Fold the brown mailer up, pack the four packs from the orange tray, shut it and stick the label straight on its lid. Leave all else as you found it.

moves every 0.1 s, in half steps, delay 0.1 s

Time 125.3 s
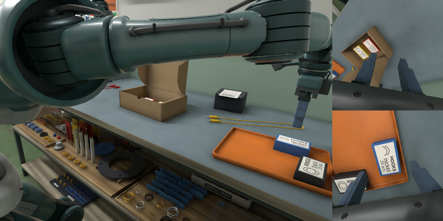C520 R594553383500600500557500582077e539497331 L438511496526594478502522598040e358483479

hold
R501544499500502500500
R503586497
R503598497499502501500
R503572500500502500460
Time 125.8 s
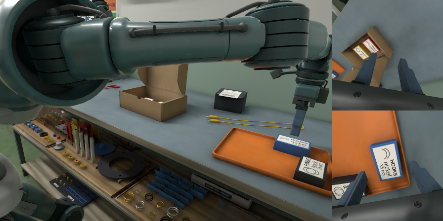C520 R594562383500600500557500582077e540500331 L438511496527594478502522598040e358483479

R500540500500500500460
R500514500501500499460
R500500500500500500460
R500498500500500500460
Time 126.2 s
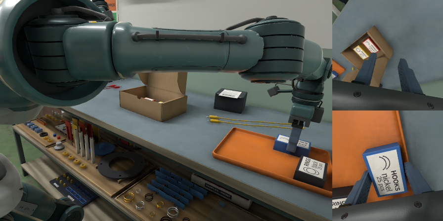C520 R594572383500600500558500582055e540504332 L438511496526594478502522598040e358482479

R500500500500500500490
R500492500500500500490
R497448500500500500490
R489404506500496500500
